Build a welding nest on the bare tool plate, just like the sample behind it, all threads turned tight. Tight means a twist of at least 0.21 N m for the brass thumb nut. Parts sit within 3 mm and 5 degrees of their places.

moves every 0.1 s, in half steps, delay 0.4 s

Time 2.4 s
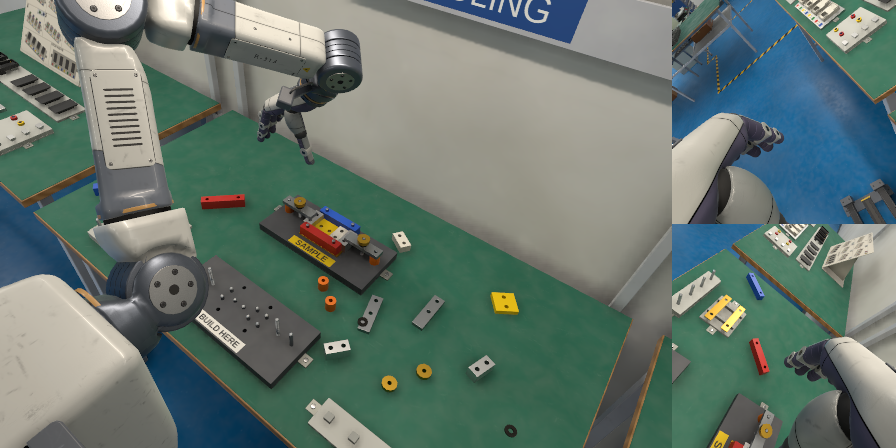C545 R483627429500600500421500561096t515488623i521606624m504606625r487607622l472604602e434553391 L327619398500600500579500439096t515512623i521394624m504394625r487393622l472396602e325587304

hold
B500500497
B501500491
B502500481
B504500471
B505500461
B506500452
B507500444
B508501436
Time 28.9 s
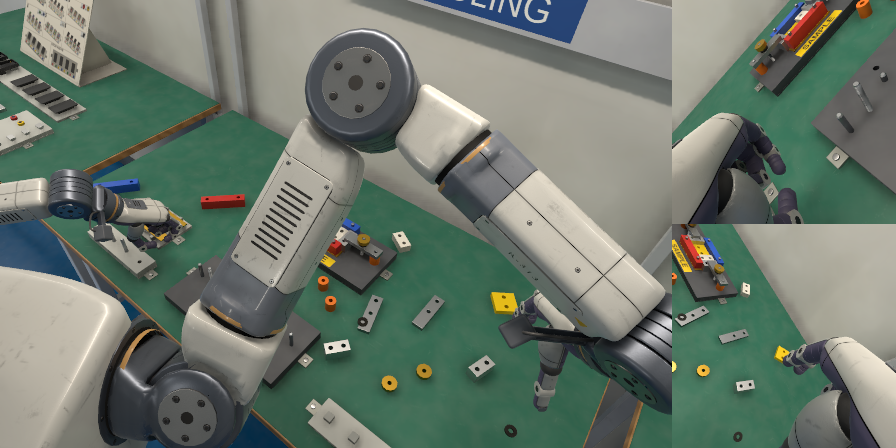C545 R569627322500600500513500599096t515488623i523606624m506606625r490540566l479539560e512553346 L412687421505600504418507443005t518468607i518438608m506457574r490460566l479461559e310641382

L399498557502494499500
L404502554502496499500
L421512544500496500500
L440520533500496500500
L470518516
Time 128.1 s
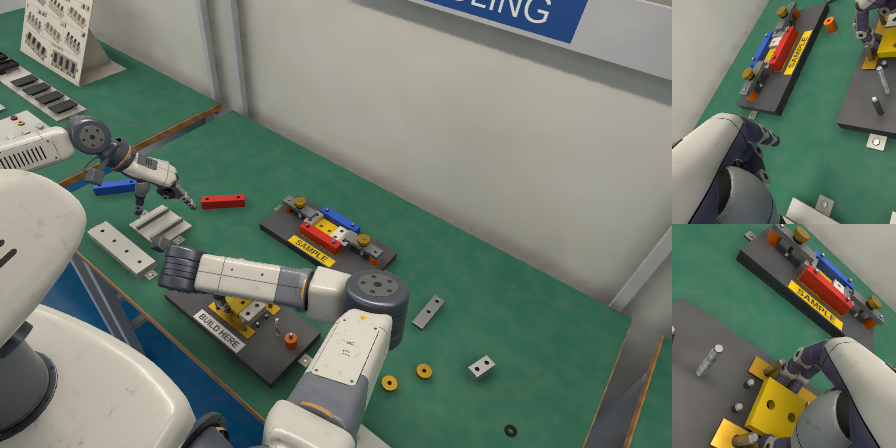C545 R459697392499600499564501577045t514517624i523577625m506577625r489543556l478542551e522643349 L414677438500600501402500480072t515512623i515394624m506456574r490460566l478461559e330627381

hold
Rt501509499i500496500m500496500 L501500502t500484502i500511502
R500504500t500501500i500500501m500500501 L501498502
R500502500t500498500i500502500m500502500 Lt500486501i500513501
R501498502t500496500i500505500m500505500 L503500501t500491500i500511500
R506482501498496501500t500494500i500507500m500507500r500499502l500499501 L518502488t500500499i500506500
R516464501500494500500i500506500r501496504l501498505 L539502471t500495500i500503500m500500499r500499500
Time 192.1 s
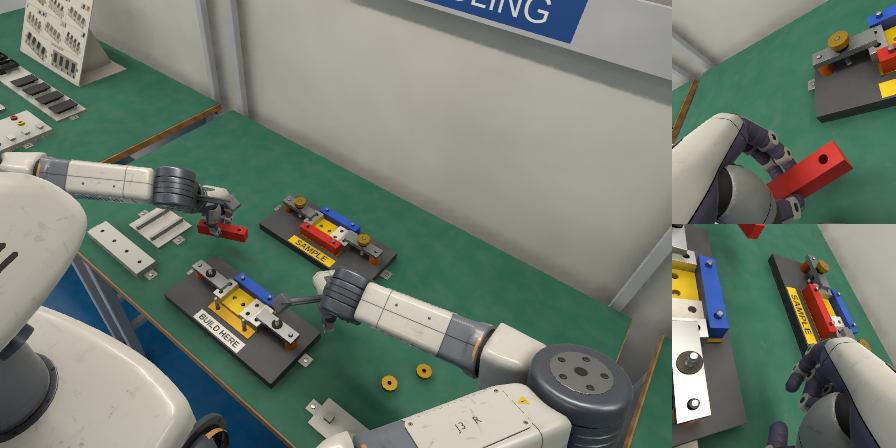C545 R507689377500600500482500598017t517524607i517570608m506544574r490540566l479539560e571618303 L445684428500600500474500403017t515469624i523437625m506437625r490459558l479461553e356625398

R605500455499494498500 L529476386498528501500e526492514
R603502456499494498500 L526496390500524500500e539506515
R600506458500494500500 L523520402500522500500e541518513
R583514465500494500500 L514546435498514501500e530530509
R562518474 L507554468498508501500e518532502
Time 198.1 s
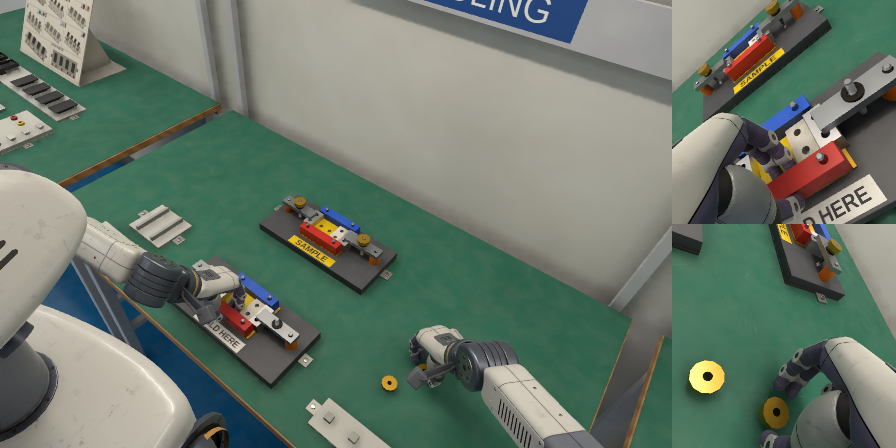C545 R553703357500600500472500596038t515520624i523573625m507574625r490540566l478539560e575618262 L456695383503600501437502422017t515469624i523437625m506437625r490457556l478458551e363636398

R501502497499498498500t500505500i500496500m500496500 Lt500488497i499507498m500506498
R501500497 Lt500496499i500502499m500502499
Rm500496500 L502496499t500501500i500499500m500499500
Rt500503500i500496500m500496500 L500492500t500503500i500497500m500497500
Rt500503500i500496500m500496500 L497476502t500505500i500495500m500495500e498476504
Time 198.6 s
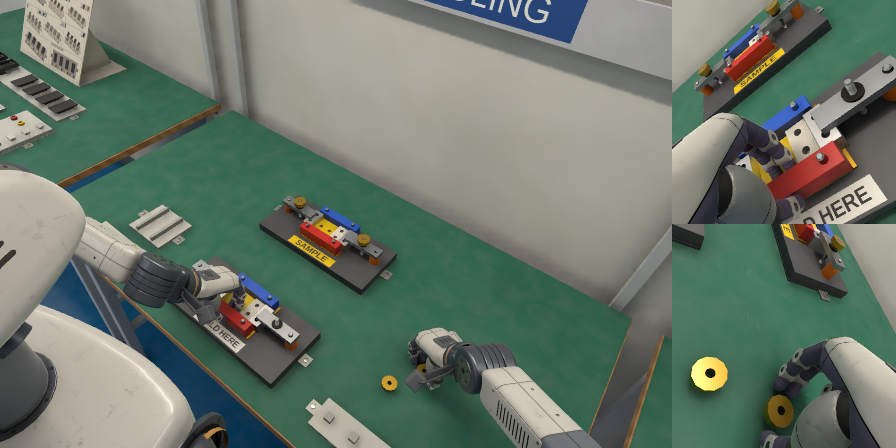C545 R553704357500600500472500596039t515520624i523573625m507573625r490540566l478539560e575618263 L455695383503600501437502422017t515469624i523437625m506437625r490457556l478458551e363636398

Ri500496500m500496500 L491458511i500496500
Rt500503500i500495500m500501500 L477446533t500503500i500498500m500498500r500501502l501501502
R500498500t500499500i500495500m500501500 L460446554r500501504l500501502
R494480502i500495500 L443458573r500503505l501502505
R483458507t500504499i500498499m500497499r500500499l501500499 L437470582498500501500r500501506l500501503
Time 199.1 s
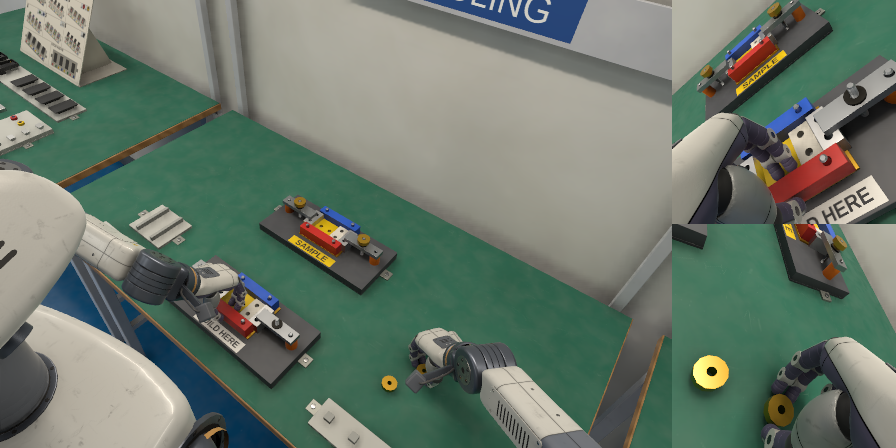C545 R553704357500600500471500596027t515526624i523568625m507567625r490540566l478539560e575618263 L455693383503600501437502422026t515473625i524432625m506432625r490457556l478458551e363634399

R458444519t501512498i499497499m500494499r500500497l501500497 L434478588r500500504l501501505
R431448530t501517496i499495498m499492498 L434480588r500499503l501501504
R407460542t501515496i499494498m499493498r500500497l501500497e503486558 L433484590501500502500r500500502e436476456
R395474545t499498502i501498501m500497501r500500502l500500502e504486577 L431486591r500500502e445478458
R392482544t499494504e500490589 L433486587r500501501e455484463
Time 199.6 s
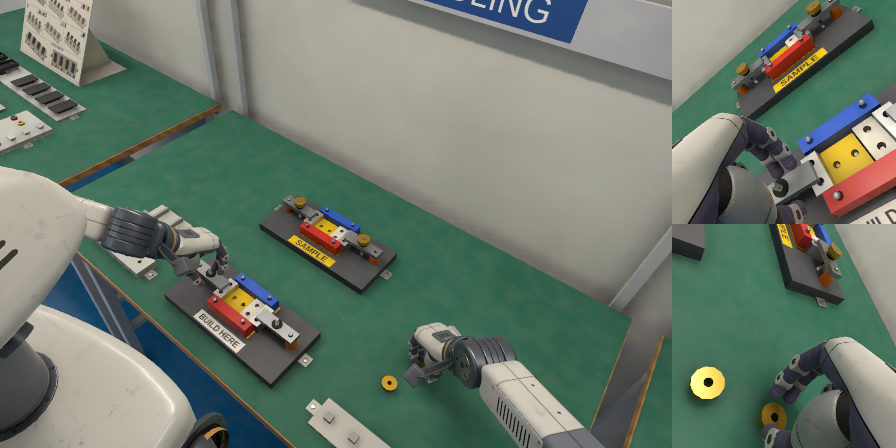C545 R551699358500600500471500596022t515527624i524563625m507566625r490540566l479539560e575618262 L444682398502600500437502422029t515475625i524431625m506431625r490460562l478460556e347624393

R413490535t499494503i501500502m501499502 L448486569498500501500r500501501e470490474
R455494519t500502501i500496500m500496501 L473492538e488494489
Rt500505500i500494500m500495500
Rt500505500i500494500m500495500
Rt500505500i500495500m500495500
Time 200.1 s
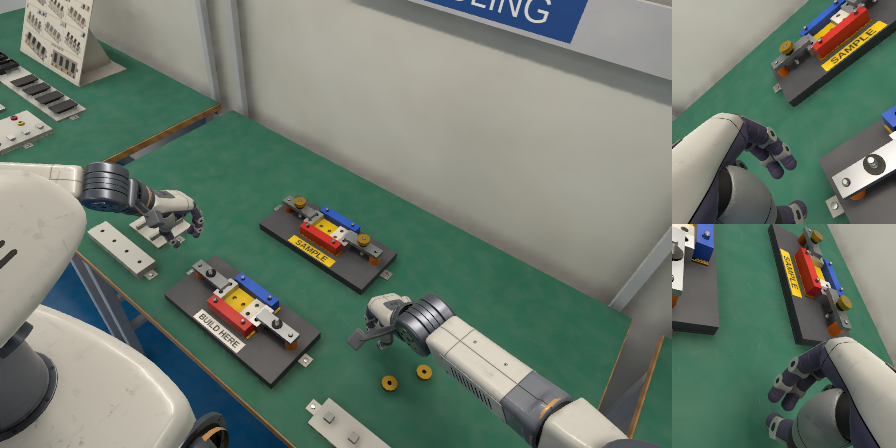C545 R526691369501600499471501596009t515534624i524559626m506559625r490540566l479539559e576615280 L426678421501600500437501423029t515475625i524431625m506431625r490460565l479461559e330618382

Rt500505500m500496500
Rt500504499i499497499m500498499 L498500501
R515502494t500499499i500502500m500503499 L490498514
R536504485t500488500i501513501m500513500 L479494529
R562506474t500480500i501520501m500520500 L462492548
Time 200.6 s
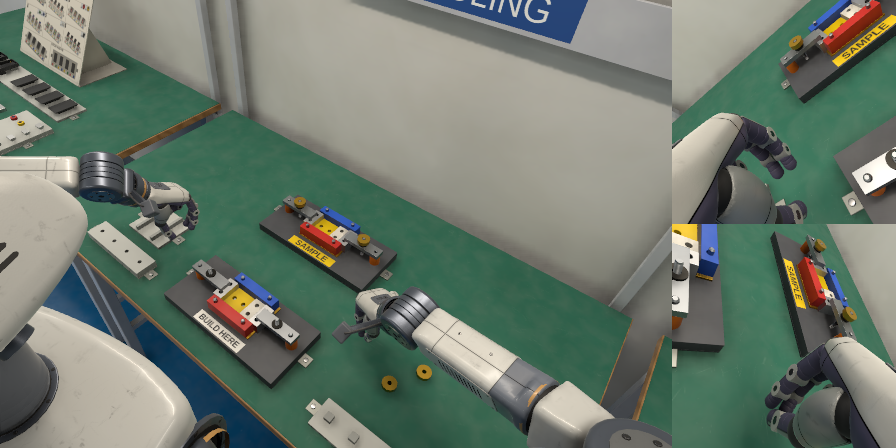C545 R525691369500600500471500596000t515541625i524552626m506552626r490540566l479539560e576615281 L426677423501600500437500423029t515475625i524431625m506431625r490460566l479461559e330618381

R578508466t500481500i500519499m500518500 L453492559
R592512461 L453500559501500502500
R592516461i499505499m500504500 L462508550
R584522467500502500500 L477510530
R564526473 L490506514
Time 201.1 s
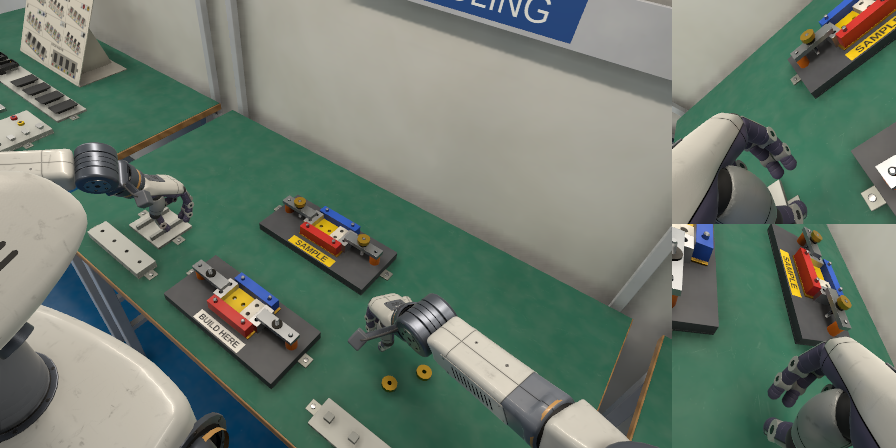C545 R533692366500600500471501596024t515528625i525566627m507567625r490540566l479539560e576615276 L420676429501600500437500423029t515475625i524431625m506431625r490460566l479461559e328618380

R538520484
hold
hold
hold
hold
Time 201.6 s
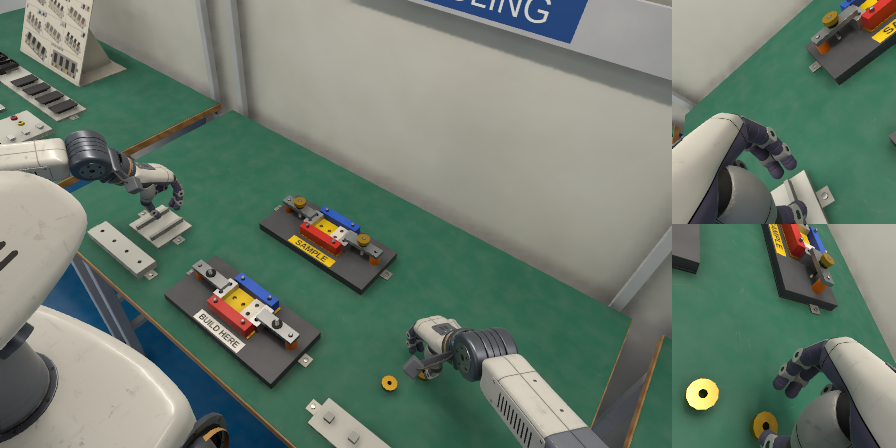C545 R552696358500600500472500596039t515520624i524574625m507574625r490540566l479539560e575617261 L414677438500600500437500423029t515475625i524431625m506431625r490460566l479461559e327618378

hold
L502500499
L502500499
hold
hold
R502514499501498502500
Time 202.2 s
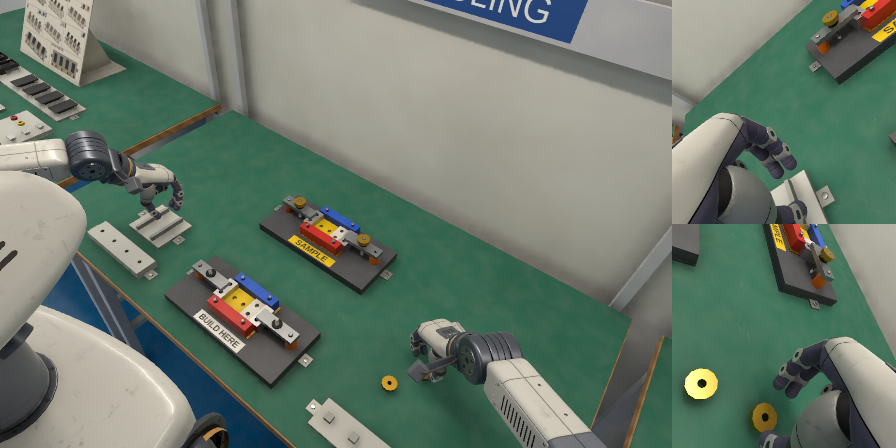C545 R553697357500600500472500596039t515520624i524574625m507574625r490540566l479539560e575617260 L414678438500600500437500423029t515475625i524431625m506431625r490460566l479461559e327618378

R502526496
R502532496
R502524499
R500520500e503496512
R500518500 L500500500
R500512500
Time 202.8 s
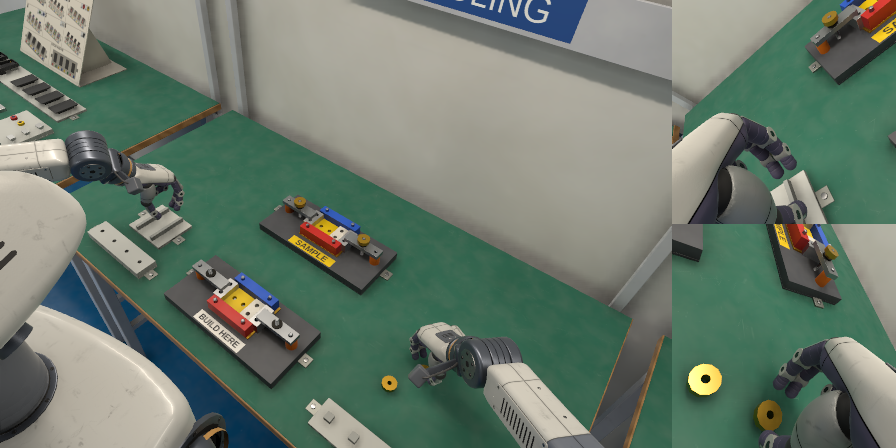C545 R553701357500600500471500596039t515520624i524574625m507574625r490540566l479539560e575618261 L414678438500600500437500423029t515475625i524431625m506431625r490460566l479461559e327618378

R500510500
R500504500
hold
hold
R500502500t500505500i500496500m500496500
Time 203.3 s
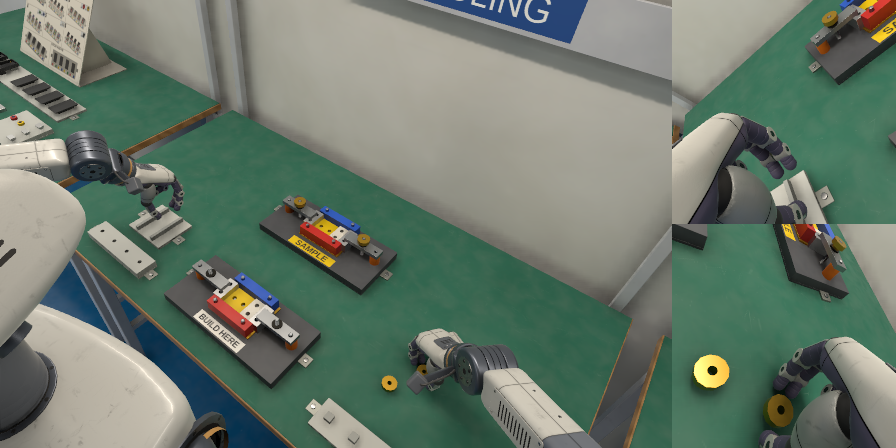C545 R553704357500600500471500596039t515520624i524574625m507574625r490540566l479539560e575618263 L414678438500600500437500423029t515475625i524431625m506431625r490460566l479461559e327618378

R502500499500502500500
Ri500496500m500495500
Rt500504500i500496500m500496500
Rt500504500i500496500m500496500
Ri500496500m500496500
Rt500504500i500496500m500495500
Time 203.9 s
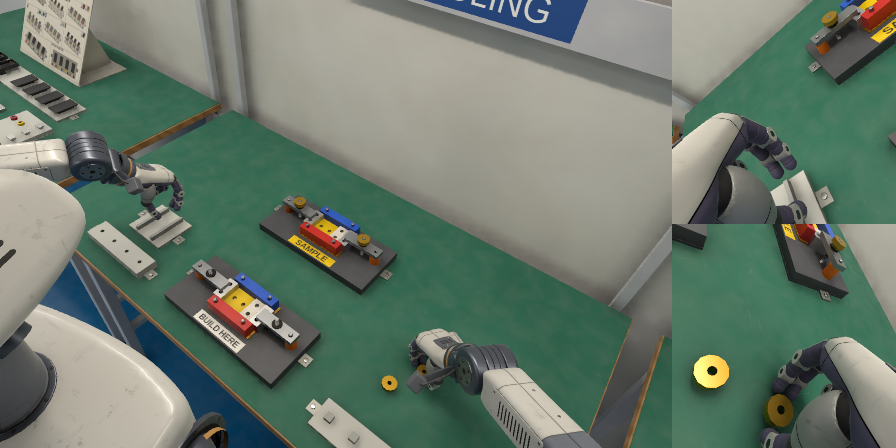C545 R553704357500600500472500596033t515522624i524570625m506570625r490540566l479539560e575618263 L414678438500600500437500423029t515475625i524431625m506431625r490460566l479461559e327618378

Rt500499500i500495500m500501500
Rt500503500i500499500m500499500
Rt501510498i499497499m500496498r500500498l500500499
R499500498t501517496i499495498m499493497r500500497l501500497
R500496500t501517495i499493498m499492497
R500490500r500500497l501501497
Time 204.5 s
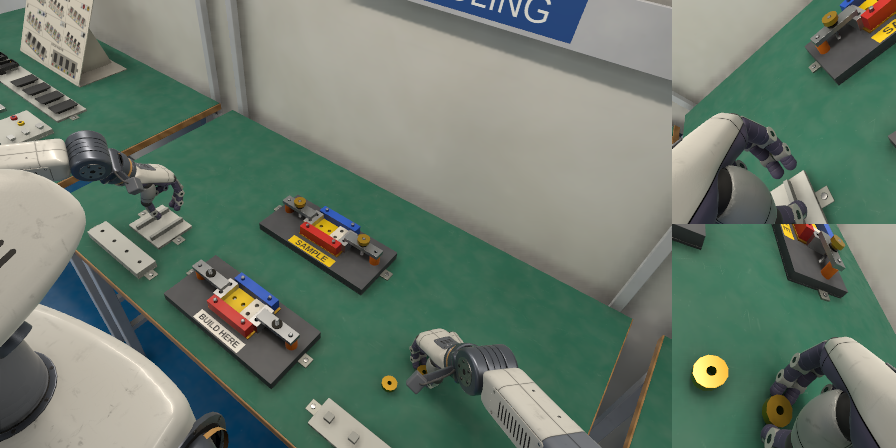C545 R553704357500600500472500596026t515524625i524565626m507566625r490540566l479539560e575618263 L414678438500600500437500423029t515475625i524431625m506431625r490460566l479461559e327618378

R500484500t502516496i499491498m500491498r500500497l501500497
R500478500m500491497
R500476500r500500497l500500498
R498482501
Rt502517495r500501497l500501498
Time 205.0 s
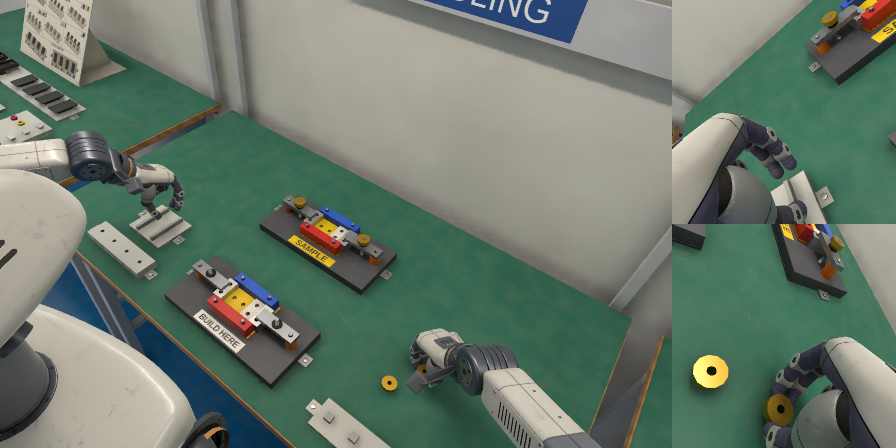C545 R553703357500600500472500596022t515528624i524565625m506565625r490540563l479539557e575618262 L414678438500600500437500423029t515475625i524431625m506431625r490460566l479461559e327618378

R500498500
hold
Rr499501499l500501499
hold
hold
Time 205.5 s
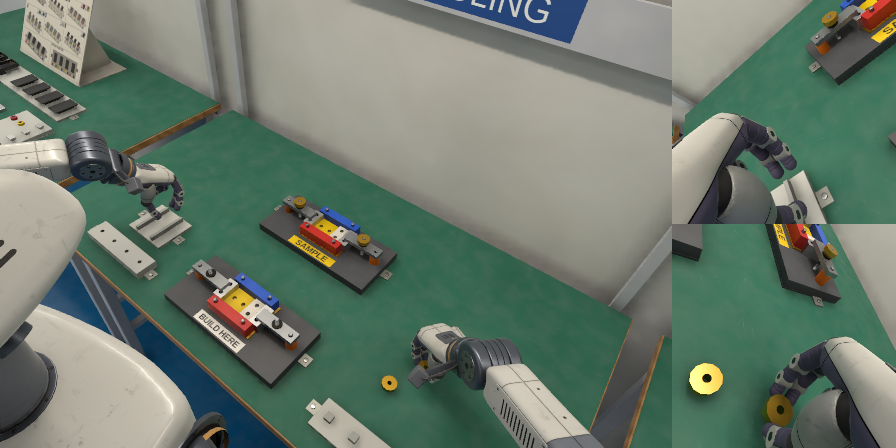C545 R553699357500600500472500596022t515527624i524564626m506564625r491540559l479540553e575617260 L414678438500600500437500423029t515475625i524431625m506431625r490460566l479461559e327618378

Rr500501499l500501499
R502502499
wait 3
R486484505
R470468513
R442462525
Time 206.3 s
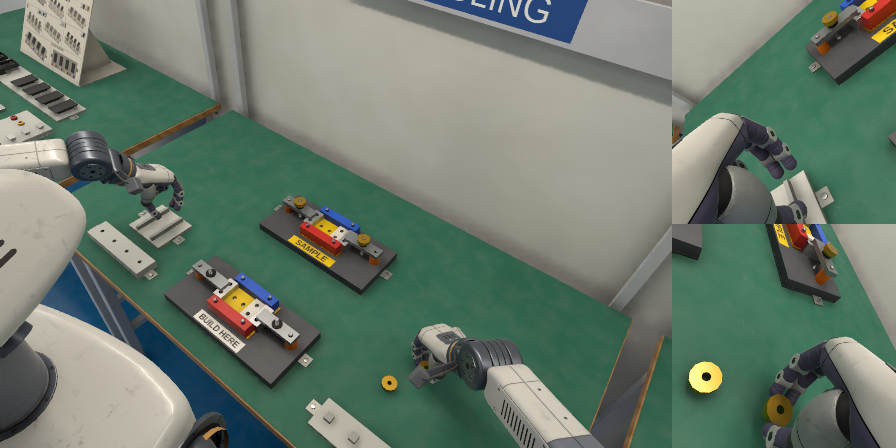C545 R554699356500600500472500596022t515527624i524564626m506564625r490542556l478542551e575617260 L414678438500600500437500423029t515475625i524431625m506431625r490460566l479461559e327618378

R418470536
R401478543e505488572
R397484544
R395484545
R394486543500500500500
R393486546
